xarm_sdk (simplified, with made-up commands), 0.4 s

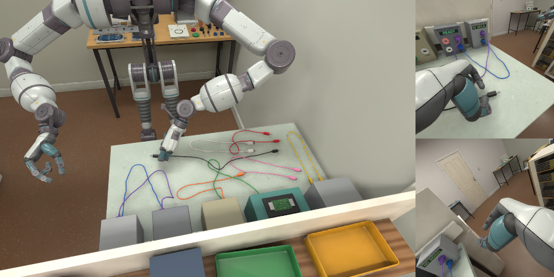R 607 -394 161, 74 51 -44, 57 -82 1, 12, tips 22 35 153, 23 80 155, 8 55 93. L 475 -9 23, -12 -44 -89, -97 23 2, 10, tips 24 -37 133, 26 -80 135, 9 -54 93. Base. Camera 1180 28 943, -63 17 -76, 21 98 4
right.set_servo_cartesian([607.3, -394.0, 161.2, 179.1, -64.2, 35.6])
right.set_gripper_position(83)
right.move_thumb(21.9, 35.5, 153.1)
right.move_index(23.3, 80.5, 154.7)
right.move_middle(8.3, 54.5, 93.2)
left.set_servo_cartesian([475.4, -9.2, 22.7, 179.0, -26.9, -102.6])
left.set_gripper_position(70)
left.move_thumb(24.3, -36.7, 133.4)
left.move_index(26.3, -79.7, 135.4)
left.move_middle(8.8, -54.0, 93.3)
base.move(0.0, 0.0, 0.0)

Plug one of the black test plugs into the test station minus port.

right.set_servo_cartesian([607.6, -394.5, 160.7, 179.2, -64.2, 35.5])
right.move_thumb(21.8, 34.8, 153.8)
right.move_index(23.3, 81.0, 154.8)
right.move_middle(8.3, 54.6, 93.3)
left.set_servo_cartesian([473.7, -29.1, -0.7, 178.9, -26.9, -103.3])
left.set_gripper_position(69)
left.move_thumb(24.3, -36.5, 133.5)
left.move_index(26.4, -79.8, 135.1)
left.move_middle(8.8, -54.0, 93.4)
